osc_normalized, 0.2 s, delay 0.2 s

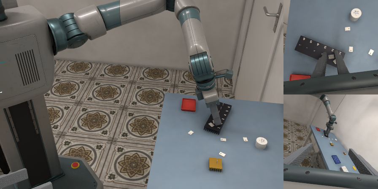R 614 -101 265, -9 97 -23, 88 18 43, 128. L 525 600 37, 19 28 -94, 83 -55 0, 27. Camera 1089 -144 792, -67 46 -58, 57 82 0

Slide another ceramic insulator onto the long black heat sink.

[0.000, 0.000, 0.000, 0.000, 0.000, 0.000, -1.00, 0.182, -0.069, 0.028, -0.005, 0.000, -0.121, 0.67]
